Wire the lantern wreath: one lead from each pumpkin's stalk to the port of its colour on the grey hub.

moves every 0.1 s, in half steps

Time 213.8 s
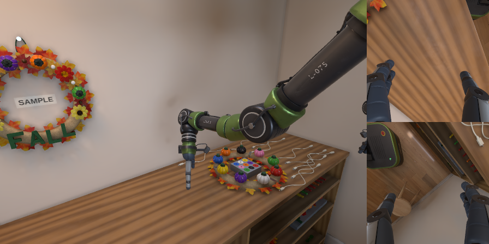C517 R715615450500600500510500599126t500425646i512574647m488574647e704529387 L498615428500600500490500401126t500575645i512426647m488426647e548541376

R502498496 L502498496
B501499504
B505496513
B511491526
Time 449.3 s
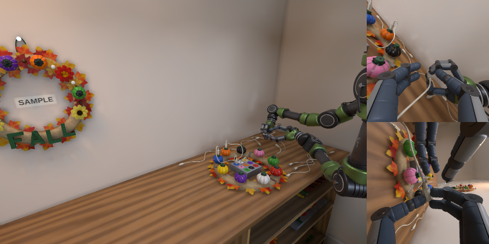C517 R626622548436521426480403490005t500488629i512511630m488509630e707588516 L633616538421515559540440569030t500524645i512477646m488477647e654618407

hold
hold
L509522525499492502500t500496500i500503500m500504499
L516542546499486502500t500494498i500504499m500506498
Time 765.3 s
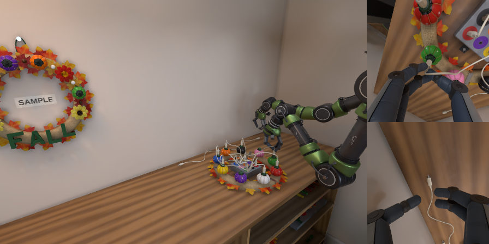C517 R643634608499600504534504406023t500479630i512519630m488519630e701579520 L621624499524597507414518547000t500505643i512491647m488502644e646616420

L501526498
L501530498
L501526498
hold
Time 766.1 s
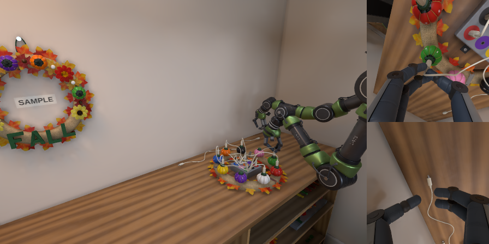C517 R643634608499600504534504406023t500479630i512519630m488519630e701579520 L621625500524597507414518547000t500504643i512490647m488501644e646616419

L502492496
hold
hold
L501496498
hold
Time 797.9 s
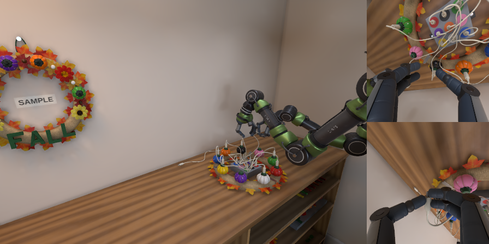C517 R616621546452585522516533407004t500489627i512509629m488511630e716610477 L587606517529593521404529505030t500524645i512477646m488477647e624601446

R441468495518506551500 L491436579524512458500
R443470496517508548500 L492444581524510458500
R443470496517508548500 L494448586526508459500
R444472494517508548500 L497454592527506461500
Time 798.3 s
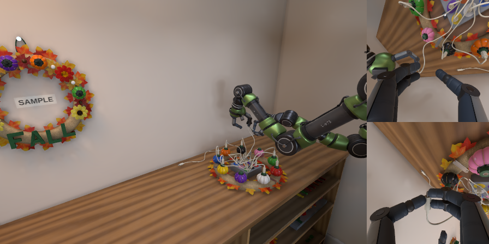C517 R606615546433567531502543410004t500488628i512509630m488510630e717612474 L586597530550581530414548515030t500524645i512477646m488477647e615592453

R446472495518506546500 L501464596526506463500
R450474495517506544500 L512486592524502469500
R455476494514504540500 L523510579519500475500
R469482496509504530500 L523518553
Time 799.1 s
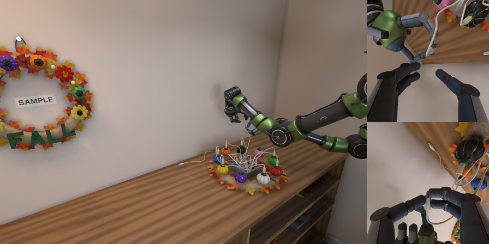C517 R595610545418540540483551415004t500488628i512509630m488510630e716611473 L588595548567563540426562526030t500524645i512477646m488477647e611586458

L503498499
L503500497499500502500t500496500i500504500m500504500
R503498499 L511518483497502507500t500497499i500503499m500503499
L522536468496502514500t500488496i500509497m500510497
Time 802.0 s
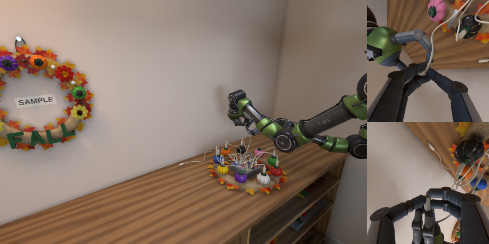C517 R595610545418540541483551415004t500488628i512509630m488510630e716611473 L591601543563569536422557526000t500505644i512491647m488500644e615591455

Lt500476485i500524488m500514492
hold
hold
hold
hold
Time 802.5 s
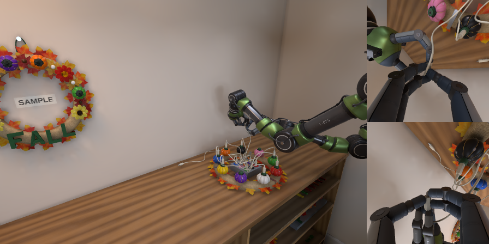C517 R595610545418540541483551415004t500488628i512509630m488510630e716611473 L591601543562569536422557526000t500505644i512491647m488501643e615591455

hold
Lm500512493
Lt500483490i500518491m500507496
L505500498t500498497i500505496m500494500
Lt500510501i500495499m500485503
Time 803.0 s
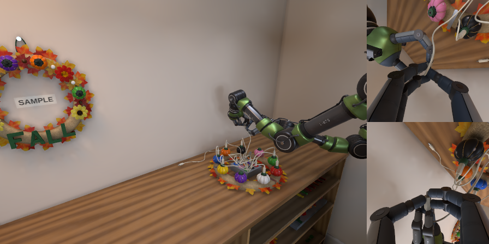C517 R595610545418540540483550415004t500488628i512509630m488510630e716611473 L591601543563569536422557526000t500506644i512491646m488498643e615591455

L503500497t500512502i500493500m500485503
Rt500507497i500493496m500491494 Lt500513503i500492501
Lt500506501i500496500
Lt500501500
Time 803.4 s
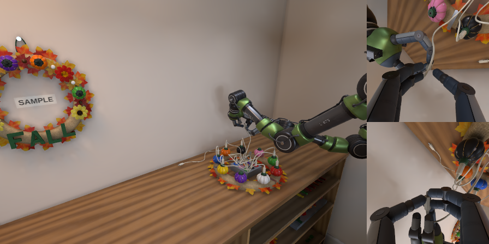C517 R595610545418540540483551415004t500488628i512509630m488510630e716611473 L591601543563569536422557526017t500518646i512484646m488485646e615591455

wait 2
Lt500494500i500504501m500505501
L503498499502500501500m500505500
Lt500495500i500504500m500505500
Lt500494500i500506500m500506500
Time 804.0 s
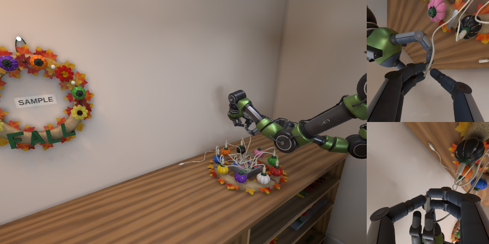C517 R595610545418540540483551415004t500488628i512509630m488510630e716611473 L591601543563569537422557526007t500512646i512487647m488489647e615591455

Lt500494500i500506500m500506500
Lt500494500i500505500m500506500
Lt500495498i500504498m500504498
Lt500486492i500512494m500510494
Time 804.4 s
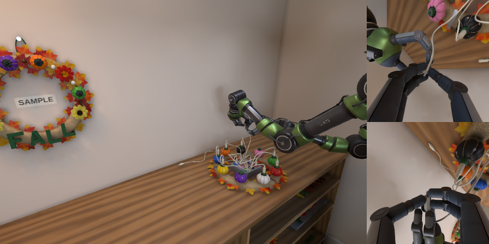C517 R595610545418540540483551415004t500488628i512509630m488510630e716611473 L591601543563569537422557526000t500508646i512490648m488495647e615591455

Lt500478486i500519490m500516491
Lt500475484i500523488m500518490
Lm500516492
hold
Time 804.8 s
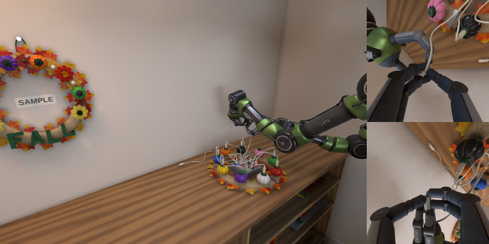C517 R595610545418540540483550415004t500488628i512509630m488510630e716611473 L591602543562569537422557526000t500505644i512491647m488501643e615592455

hold
Rt500504499i500496498m500495498
Rt500500501i500499500m500499500
Rt500498500i500501500m500501500
Rt500497500i500503500m500503500
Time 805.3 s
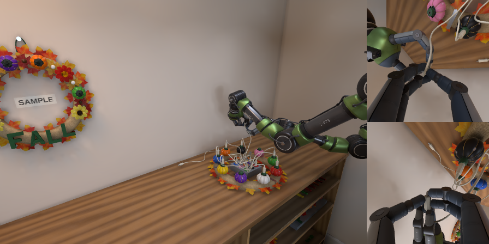C517 R595610545418540540483551415007t500487629i512509630m488511630e716611473 L591602543562569537422557526000t500505644i512491647m488501644e615592455

Rt500496499i500504499m500504499
Rt500493500i500509500m500507500
Rt500494500
Rt500497501i500506501
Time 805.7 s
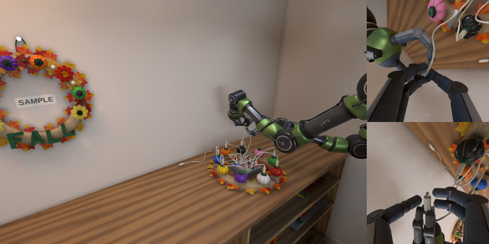C517 R595610545418540540483551415021t500480629i512517630m488518630e716611473 L591602543563569537422557526000t500505644i512491647m488501644e615592455

hold
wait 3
R519494501
R547488507
R573482522499500497500 L496494483498500504500
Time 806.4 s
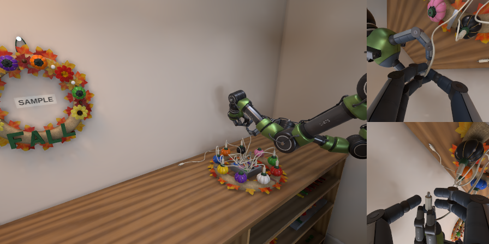C517 R597609545418540541483551415022t500480629i512519630m488519630e718612473 L591602543563569537422557526000t500505644i512491647m488501644e615592455

R591478542498502495500 L483486456497500512500
R594474565494508489500 L471482425494502519500
R592472581488514482500 L461484401493502527500
R583472591483518473500 L457486385490502530500
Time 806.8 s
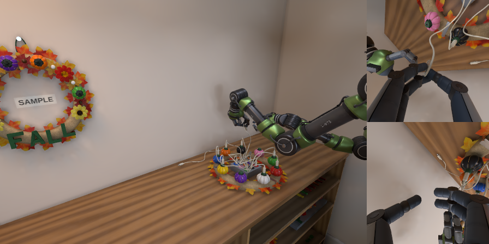C517 R611606554421545542483549415022t500480629i512519630m488519630e723614473 L588600534557574535418551526000t500505644i512491647m488501644e615594451

R577474597479520467500 L455492373487502531500
R570476598477520467500 L455494369484502532500
R567480599474520463500 L456498365484502532500
R563482600474518463500 L457502363484502534500
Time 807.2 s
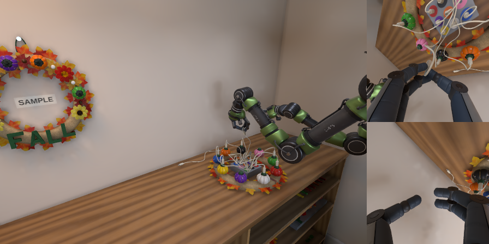C517 R622603570435563543481542411022t500480629i512519630m488519630e718610482 L580599514543585529410538523000t500505644i512491647m488501644e616599444

R562484601472518462500 L457506363485502535500
R559486603472516464500 L457510363484500532500
R558488606472516464500 L457514363483500530500
R555490607472516462500 L457520363481500525500
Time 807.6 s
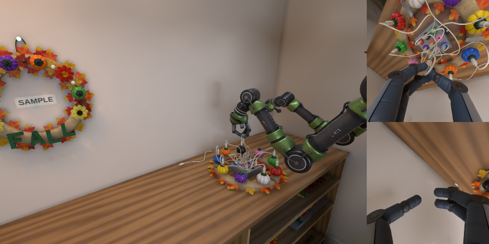C517 R632602586453580537480532407022t500480629i512519630m488519630e710602495 L573601493527594522405523521000t500505644i512491647m488501644e619605434

R555494607474516463500 L458526368478500517500
R553500607474516463500 L460534373479498509500
R550508603476516464500 L462544382480498500500
R545520595481514468500 L469556398486498498500
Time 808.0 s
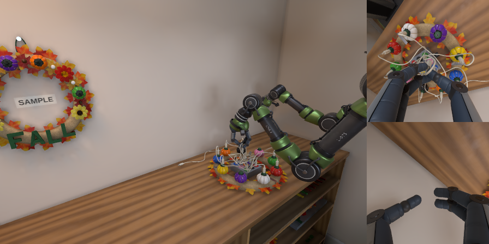C517 R639602601471591529478524405022t500480629i512519630m488519630e703589511 L567605475521597513403518518000t500505644i512491647m488501644e621609426

R539534579487510475500 L477568421
R531538556492506484500 L485564446
R519528532 L493542469498500499500
L499520487
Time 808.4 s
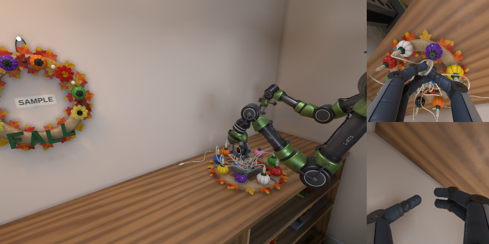C517 R645607614485596523476519405022t500480629i512519630m488519630e700580518 L563616462522597508404520517000t500505644i512491647m488502644e625612419

R505504504
hold
hold
hold
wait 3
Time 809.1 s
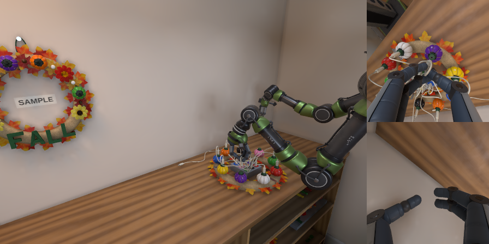C517 R645608615486596523476519405022t500480629i512519630m488519630e700580519 L562617462522597508404521517000t500505644i512491647m488502643e625612418

hold
hold
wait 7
L503512497507500503500
L503526497512500507500
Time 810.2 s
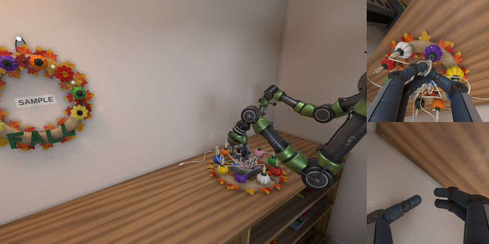C517 R645608615486596523476519405022t500480629i512519630m488519630e700580519 L562618462522597509403520517000t500505644i512491647m488502643e625612418

L503532497
L503528497
L503524499504500502500
L503522499
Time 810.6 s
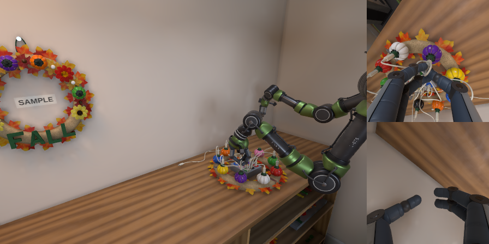C517 R645608615486596523476519405022t500480629i512519630m488519630e700580519 L563622462519597513403517518000t500505644i512491647m488502643e630614415

L503516499
hold
hold
hold
L503510499499500502500i500523489
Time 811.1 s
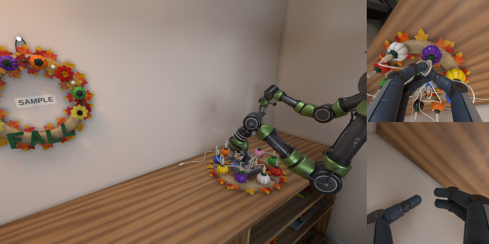C517 R645608615486596523476519405022t500480629i512519630m488519630e700580519 L563623462519597513403517518000t500505644i512491647m488502643e631614414

L503518499
L503526499
L504532500
L503530499
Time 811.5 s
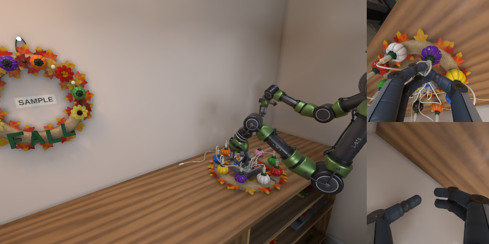C517 R645608614486596523476519405022t500480629i512519630m488519630e700580519 L563624461518597513403516518000t500504644i512490647m488502643e632614414

hold
L503512499
L503502499
L503496499
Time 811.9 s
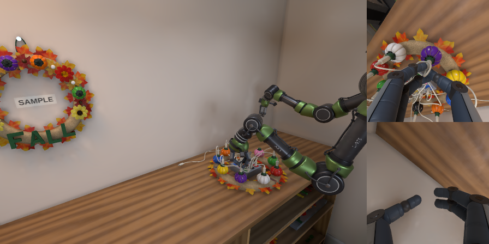C517 R645608615486596523476519405022t500480629i512519630m488519630e700580519 L563625462518597513403516518000t500504643i512490647m488502643e632615414

L503492499
hold
Lt500477486
hold
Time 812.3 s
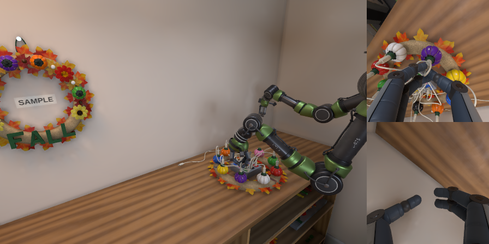C517 R645608615486596523476519405022t500480629i512519630m488519630e700580519 L563625462519597513403516518000t500504643i512490647m488502643e632615414

hold
Lt500478487m500512493
Lt500487492i500514493m500504497
Lt500505499i500499497m500488501
Lt500518502i500488499m500477503
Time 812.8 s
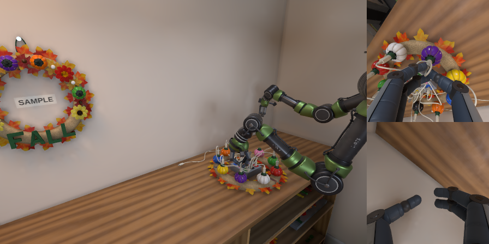C517 R645608615486596523476519405022t500480629i512519630m488519630e700580519 L563625462519597513403516518000t500507643i512490646m488497643e632615414

Lt500520502i500485500m500478503
Lt500516502i500487501
Lt500506501i500494501
hold
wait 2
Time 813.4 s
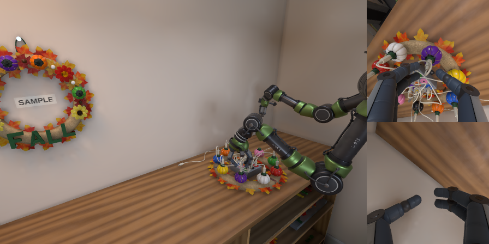C517 R645608615486596523476519405022t500480629i512519630m488519630e700580519 L563625462519597513403516518030t500524646i512476647m488477647e632614414

L503494499i500501500
L499468502
L493438506
L485408511
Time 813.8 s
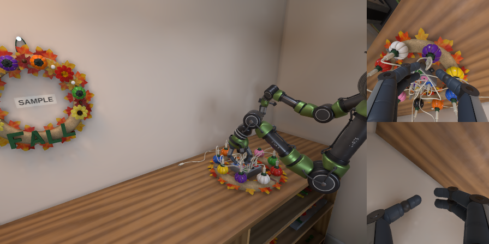C517 R645608615486596523476519405022t500480629i512519630m488519630e700580519 L562619462518597513403516518030t500524646i512477647m488477647e630614415

L475392518
L468380524502500505500
L462374528505500513500
L459370531509498521500
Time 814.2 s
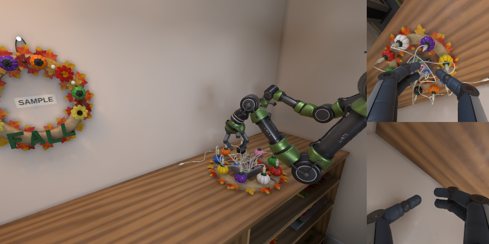C517 R645608615486596523476519405022t500480629i512519630m488519630e700580519 L557601466515598515402512518030t500524646i512477647m488477647e618608423

L456368534512496524500
L452368538511496526500
L448370541509494525500
L445374544508494523500
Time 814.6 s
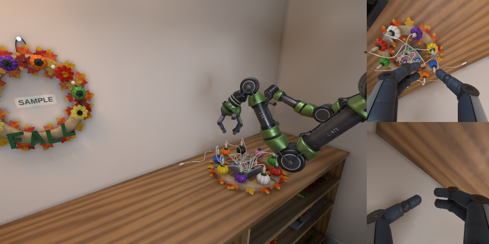C517 R645608615486596523476519405022t500480629i512519630m488519630e700580519 L548581472501598520401498516030t500524646i512477647m488477647e606600431

L440376546505492519500
L435380551503490514500
L432382554501488509500
L427388556499486502500
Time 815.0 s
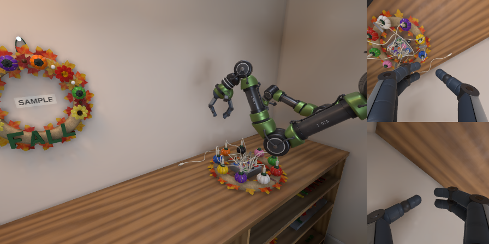C517 R645608615486596523476519405022t500480629i512519630m488519630e700580519 L537563480493598521401491511030t500524646i512477647m488477647e595587441

L422392558496484498500
L418398561499484502500
L415404564502482510500
L411416567508482518500
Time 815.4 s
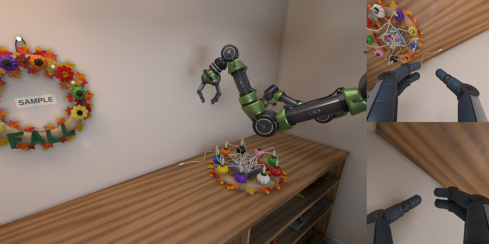C517 R645608615486596523476519405022t500480629i512519630m488519630e700580519 L524547490490598520401490502030t500524646i512477647m488477647e585568450

L408426570510482524500
L408440570513482527500
L413452568513484527500
L439470548510488522500
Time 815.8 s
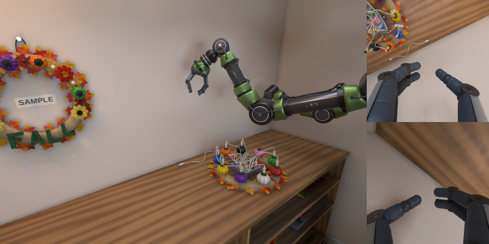C517 R645608615486596523476519405022t500480629i512519630m488519630e701580519 L509538501476594523403478492030t500524646i512477647m488477646e583557455

L465484527
hold
hold
hold
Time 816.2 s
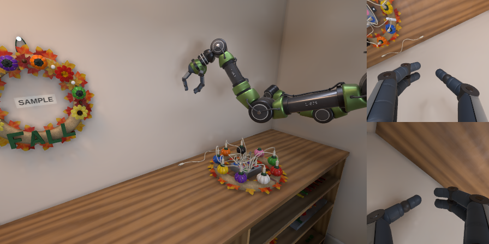C517 R645608615486596523476519405022t500480629i512519630m488519630e701580519 L505537503472593525404474489030t500524646i512477647m488477646e583555456

L504498500
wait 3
L506498500
hold
hold
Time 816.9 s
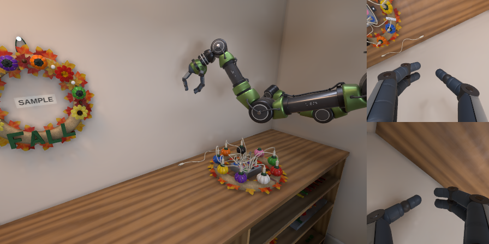C517 R645608615486596523476519405022t500480629i512519630m488519630e701580519 L506537504472593525404474489030t500524646i512477647m488477647e583555456

hold
hold
B500501500
B500505500
B500511500
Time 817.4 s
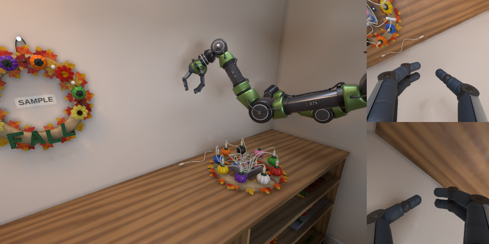C517 R645608614486596523476519405022t500480629i512519630m488519630e700580518 L505536503472593525404474489030t500524646i512477647m488477647e582555456

L500498496 B500517500
B499523500
B499529500
B499534501
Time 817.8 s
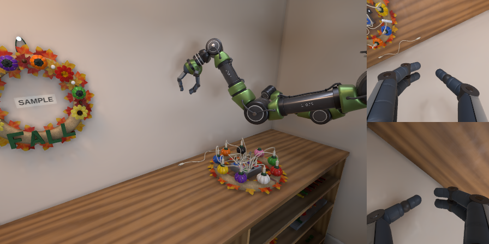C517 R637608609485596523476519405022t500480629i512519630m488519630e692580513 L498536499472593525404473489030t500524646i512477647m488477647e574555451

B500538501
B499543500
B499547500
B499552501
